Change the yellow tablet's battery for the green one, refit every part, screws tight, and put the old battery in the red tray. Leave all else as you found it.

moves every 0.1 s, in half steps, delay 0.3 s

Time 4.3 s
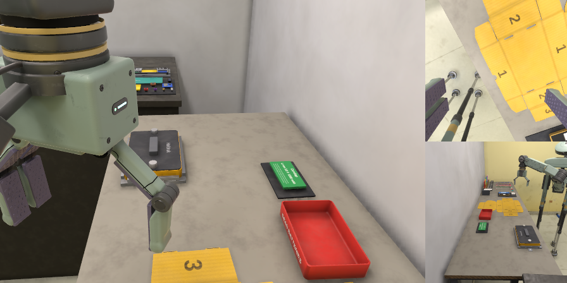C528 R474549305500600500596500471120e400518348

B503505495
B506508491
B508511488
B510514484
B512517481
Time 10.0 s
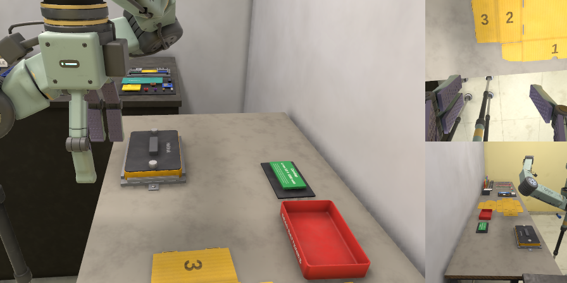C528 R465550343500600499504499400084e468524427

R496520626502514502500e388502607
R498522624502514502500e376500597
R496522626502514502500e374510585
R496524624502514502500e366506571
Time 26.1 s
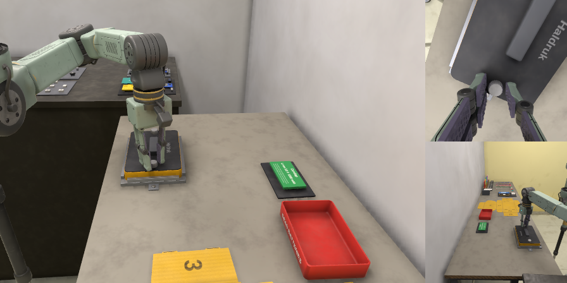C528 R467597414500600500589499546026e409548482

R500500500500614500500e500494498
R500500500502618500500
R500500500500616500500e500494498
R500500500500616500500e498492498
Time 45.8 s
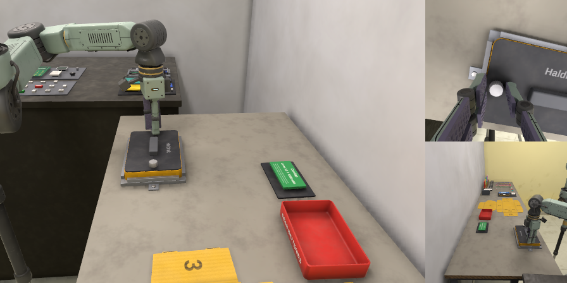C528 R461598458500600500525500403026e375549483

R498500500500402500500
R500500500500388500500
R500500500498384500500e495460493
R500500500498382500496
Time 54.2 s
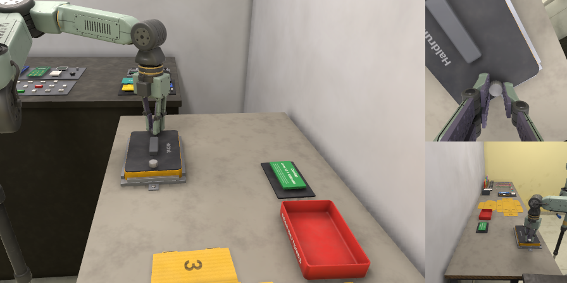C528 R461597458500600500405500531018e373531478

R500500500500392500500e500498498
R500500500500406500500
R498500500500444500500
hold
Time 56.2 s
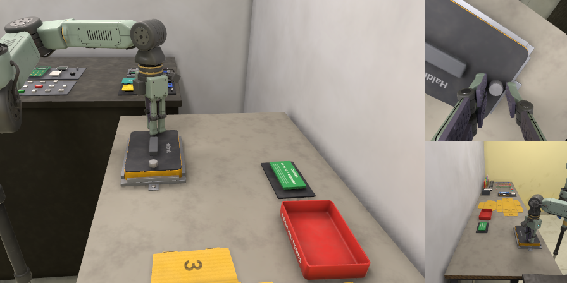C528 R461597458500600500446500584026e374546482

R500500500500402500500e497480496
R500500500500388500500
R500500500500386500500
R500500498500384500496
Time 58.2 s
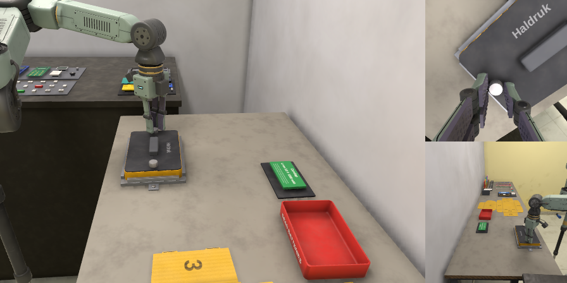C528 R461597458500600500446500416025e373527477

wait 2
R500490500
R500480498500504500508
R501476496500524500500
R501480492500548500500e501516506
R502486486500574500500
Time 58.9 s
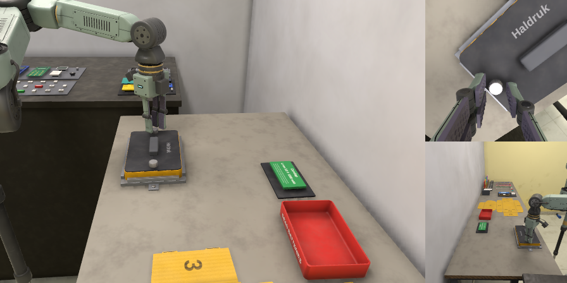C528 R461596458500600500446500416028e373527476

R503490481500596500500
R505494479500608500500
R505496479500612500500
R503498479500610500500e519542515
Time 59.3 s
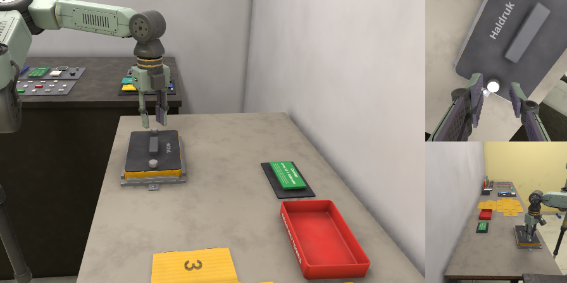C528 R461592455500600500416500446036e373529477

R503498479500608500500
R503498479500610500500
R503498479500612500500
R503500481500610500500
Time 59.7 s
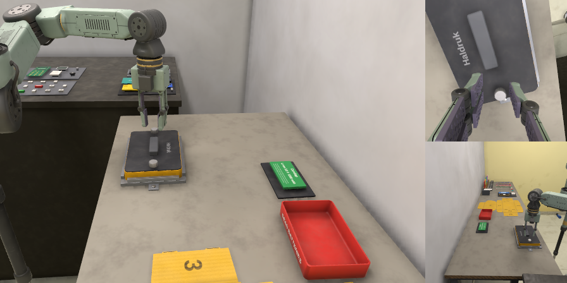C528 R462591451500600500403500524036e376537480

R503500481500610500500e512502502
R503502479500608500500e516496499
R502500477502610500500e514494500
R505502479500610500500e512498502
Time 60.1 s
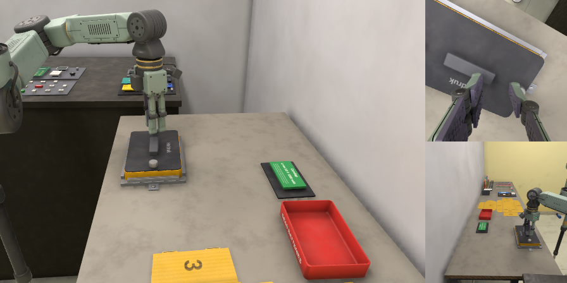C528 R463590446500600500452501588036e381544483

R503502481500612500500e515510504
R503502479500610500500e514496500
R503504479500608500500e514496500
R503504481500602500500
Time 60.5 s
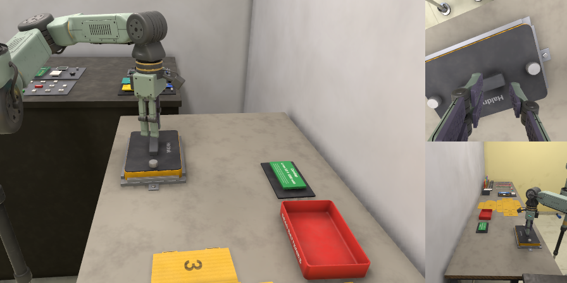C528 R463591442500600500531500595036e383543483

R503506483500596500500e512498500
R502508488500572500500e506486497
R500508490500550500500
R501508494500526500500
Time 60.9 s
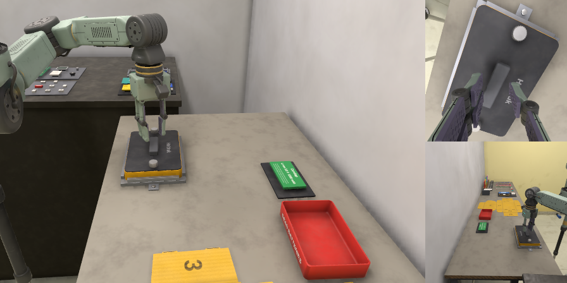C528 R464592438500600500589500545036e387545483

R500508500500508500500
R500504500
hold
hold
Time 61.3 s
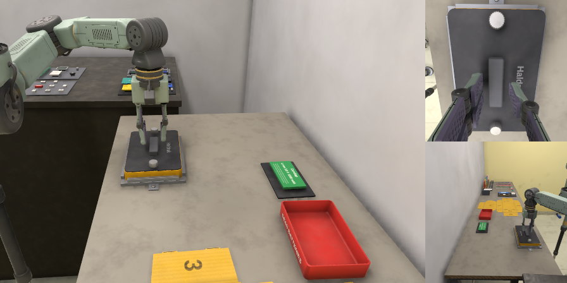C528 R464593436500600500599500514036e388544483

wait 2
R500508500
R500516500
R500520500
R500520500
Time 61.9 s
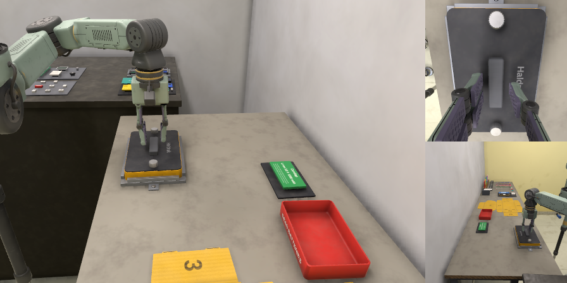C528 R464594436500600500599500514036e388545483

R500512500
R500506500
hold
R500500500500500500475
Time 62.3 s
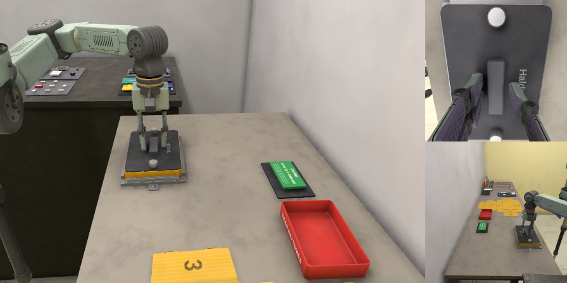C528 R464598436500600500599500514036e388546484

hold
hold
hold
hold
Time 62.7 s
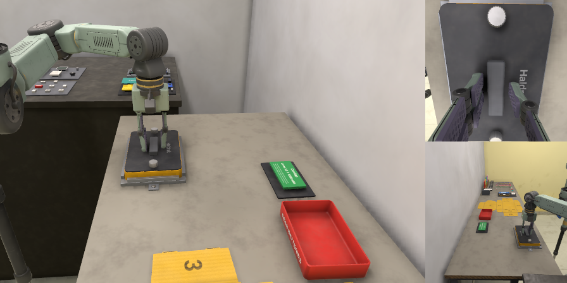C528 R464598436500600500599500514032e388547484

hold
hold
hold
hold
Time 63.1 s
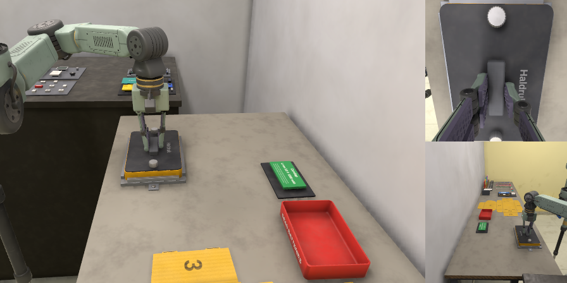C528 R464598436500600500599500514021e388547484

hold
hold
hold
R500496500
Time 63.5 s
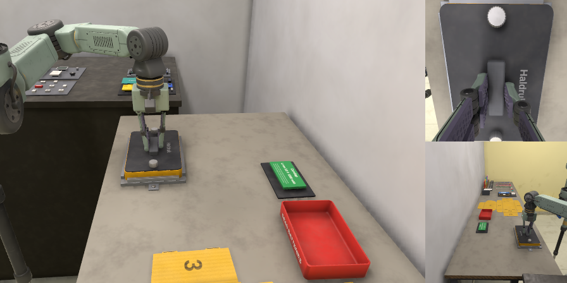C528 R464598436500600500599500514021e388547484

R500492500
R500492500
hold
hold
hold
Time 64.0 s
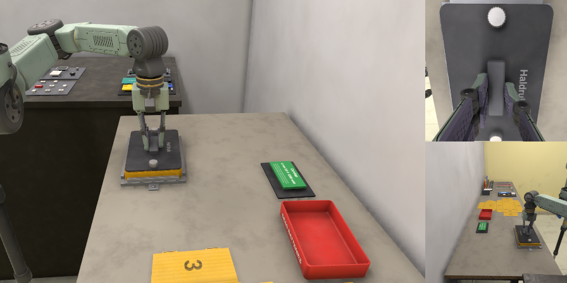C528 R464597436500600500599500514021e388546484

R500488500
R507476495
R533470478
R562474459
R586484443
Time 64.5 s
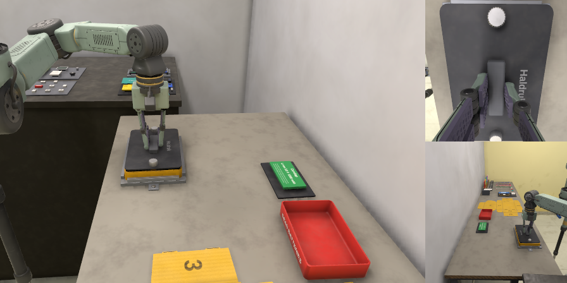C528 R464596436500600500599500514021e388546484

R601494433
R604504430
R604510430
R600514431
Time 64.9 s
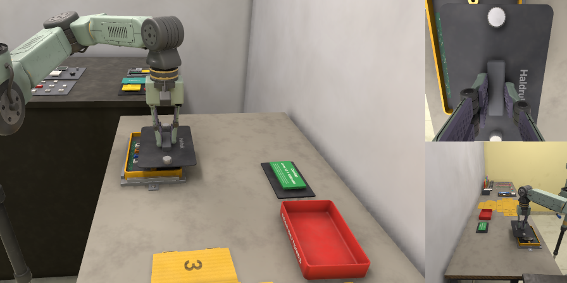C528 R476591428500600500599500514021e404540482

R595520436
R575532449
R551542465
R526546484
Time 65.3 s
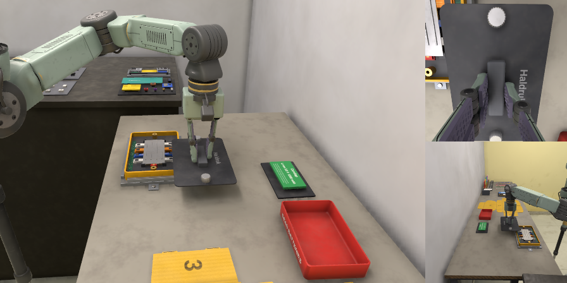C528 R498593413499600500599501514021e431538473

R508544497
R500532502
R498518502
R500506500
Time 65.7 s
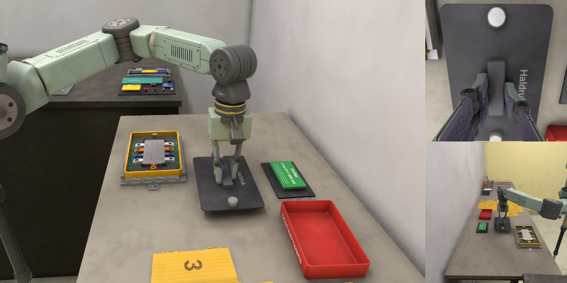C528 R510601405500600500599500514021e444542466

R500502500500500500510
R500502500500500500509
hold
R500500500
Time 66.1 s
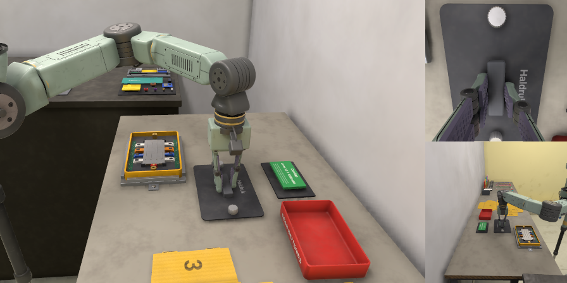C528 R510606405500600500599500514021e444544467

hold
hold
hold
hold
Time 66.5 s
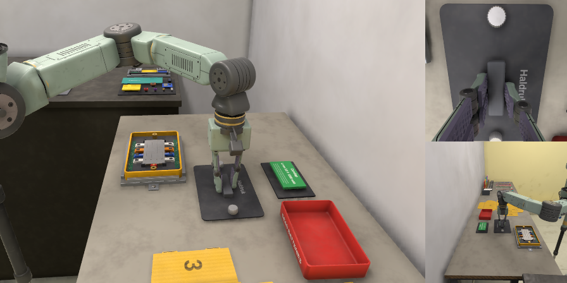C528 R510606405500600500599500514025e444544467

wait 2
R500486500
R496474503500500500518
R484466511
R465466524
R440470540
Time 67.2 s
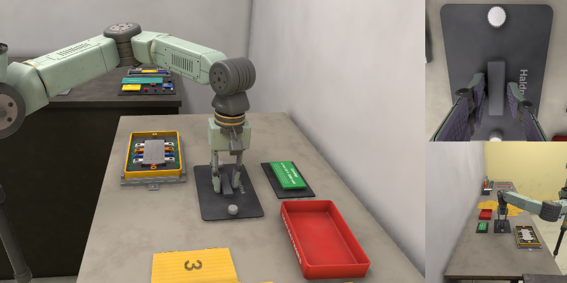C528 R510605405500600500599500514030e444544467

R418478556
R409484561
R407490562
R405494564
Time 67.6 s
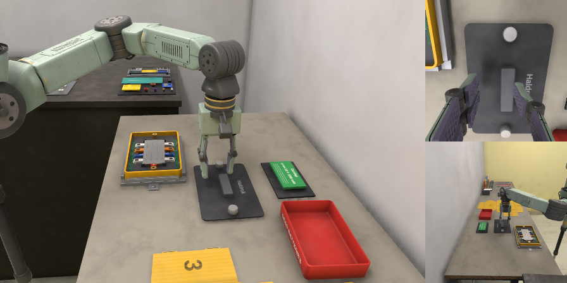C528 R503598410500600500599499514049e436540471

R403498566
R410502559
R421508551
R445512537
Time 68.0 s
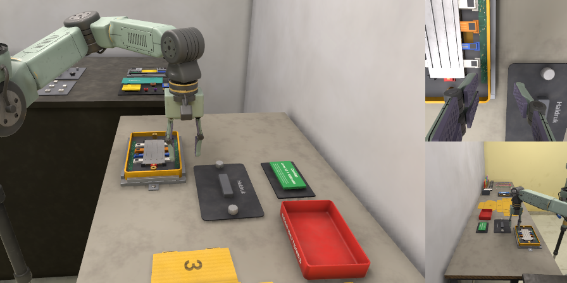C528 R483595424501600500599499514048e412540480

R465516524
R484514513
R495510505
hold
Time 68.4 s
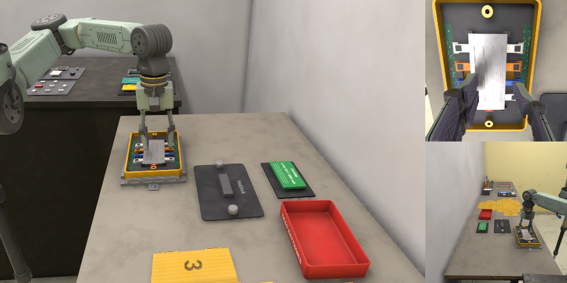C528 R466596434501600500599499514048e390543483

R500502500
hold
hold
hold
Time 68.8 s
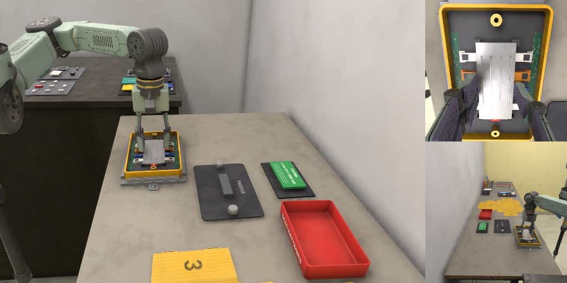C528 R464599436500600500599500514048e387545483

R500504500
R500508498
R500512498
R500512500
R500510500
R500508500
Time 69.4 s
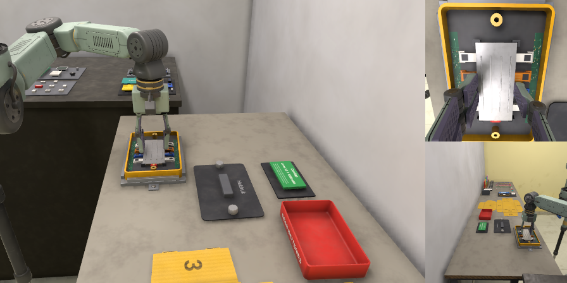C528 R464600436500600500599500514048e388545484

R500508500500500500490
R500508500500500500490
R500508500500500500490
R500510500500500500493
